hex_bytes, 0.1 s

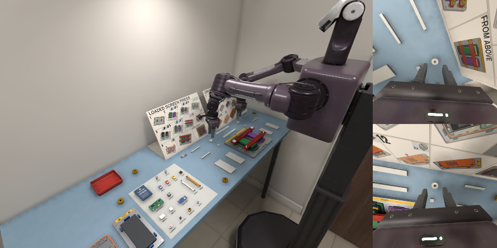R 384 711 1300, 0 100 0, 50 0 87, 38. L 153 711 1064, 0 100 0, -26 0 96, 38. Base. Camera 774, -1 51 86, 100 1 0

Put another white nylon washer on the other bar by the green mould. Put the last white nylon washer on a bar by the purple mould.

8037FB8A2800800800A727FE802891800800800A6D800800800
